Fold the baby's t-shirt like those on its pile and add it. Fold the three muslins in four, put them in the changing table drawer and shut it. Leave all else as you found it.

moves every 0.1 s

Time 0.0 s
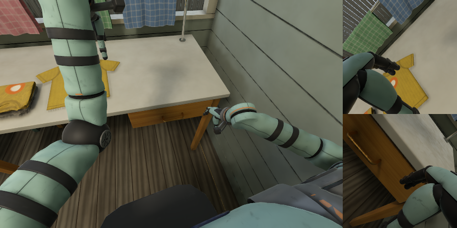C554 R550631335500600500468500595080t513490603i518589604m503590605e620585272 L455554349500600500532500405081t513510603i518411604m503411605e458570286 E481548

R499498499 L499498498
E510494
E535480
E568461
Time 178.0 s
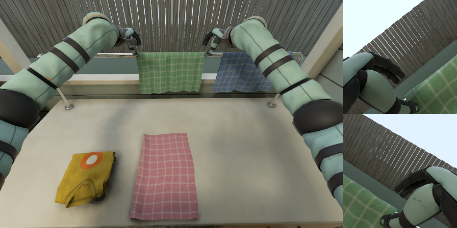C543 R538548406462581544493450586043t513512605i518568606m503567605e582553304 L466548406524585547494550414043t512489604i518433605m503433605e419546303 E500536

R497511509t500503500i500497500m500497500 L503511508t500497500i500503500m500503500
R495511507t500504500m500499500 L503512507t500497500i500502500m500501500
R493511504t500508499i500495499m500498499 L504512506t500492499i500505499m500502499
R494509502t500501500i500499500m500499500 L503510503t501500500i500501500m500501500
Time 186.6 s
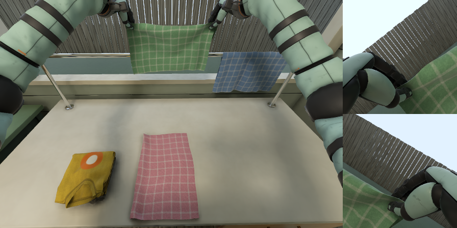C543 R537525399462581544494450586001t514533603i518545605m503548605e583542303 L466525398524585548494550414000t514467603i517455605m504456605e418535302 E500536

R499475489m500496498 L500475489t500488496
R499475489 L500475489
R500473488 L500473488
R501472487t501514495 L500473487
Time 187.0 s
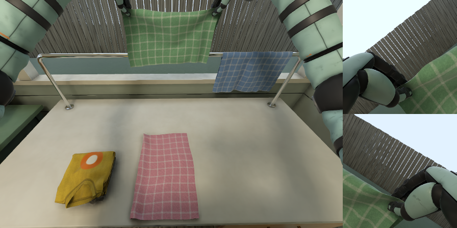C543 R537514394462581544494450586000t514533603i518545605m503547604e583536303 L466514394524585548494550414000t514467603i517455605m504456605e418529301 E500536

R500473486 L500473486m500505498
R500475486 L500475486
R500481485 L500481485i500511496
R500488483e507493497 L501487483
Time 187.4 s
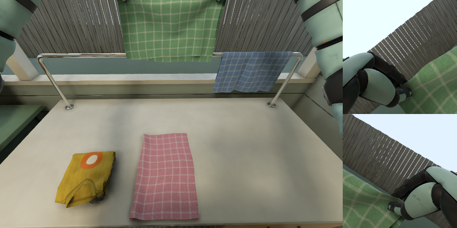C543 R537505389462581545494450586000t514534604i518546606m503547604e583530302 L466505389524585548494550414000t514467603i517455605m503456605e418524299 E500536

R500496480 L500495480t500487495
R501501477 L500502477
R501506475 L500506475
R500508474 L500508474e481505493
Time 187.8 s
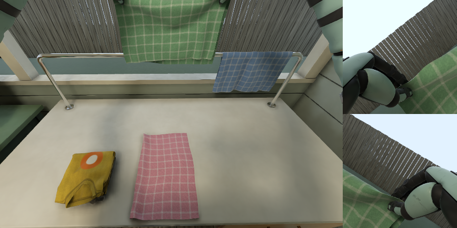C543 R537506380463581545494450586000t514534604i518546606m503547604e591532299 L466506380524584548494551414000t515467603i518455605m503456605e411525297 E500536

R499510476 L500510476e482504492
R500511479 L500511479
R500513482 L500513482
R500514483 L500513483
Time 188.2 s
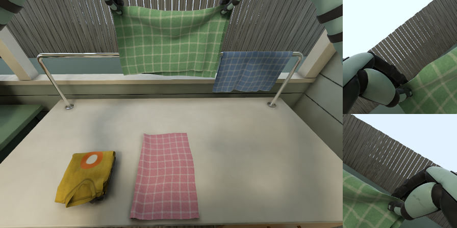C543 R537512370462581545494449586000t514534604i518546606m503547604e598537296 L466512370524584548494551414000t515467603i518455605m503456605e403527293 E500536

R500516484 L500516484
R501518485 L500518485
R500520486 L500520486
R500521487 L500521488
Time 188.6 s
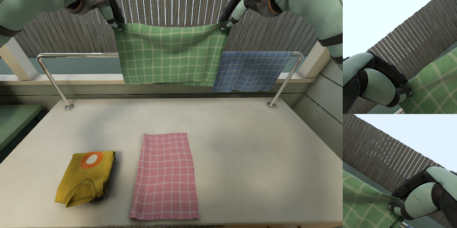C543 R537521364462581545494449586000t514534604i518546606m503547604e604542293 L466521364524584548494551414000t515467603i518455605m503456605e398531290 E500536

R500522490 L500522490
R500521492 L500521492
R500518494 L500517494
R500512495 L500512495
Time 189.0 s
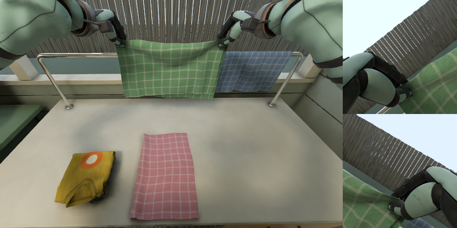C543 R537529362462581545494450586000t514534604i518546606m503547604e608547290 L466529361524585548494550414000t515467603i518455605m503456605e394536288 E500536

R500505497 L500506497
R500501498 L500501498
hold
hold
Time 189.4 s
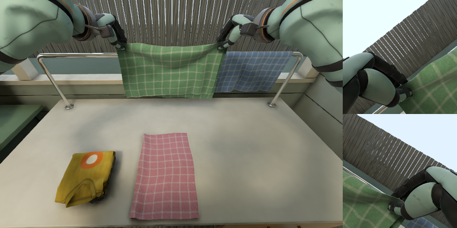C543 R537531361462581544494450586000t514534604i518546606m503547604e609548289 L466531361524585548494550414000t515467603i518455605m503456605e393537288 E500536

hold
hold
R500498500 L500498499
L500498500
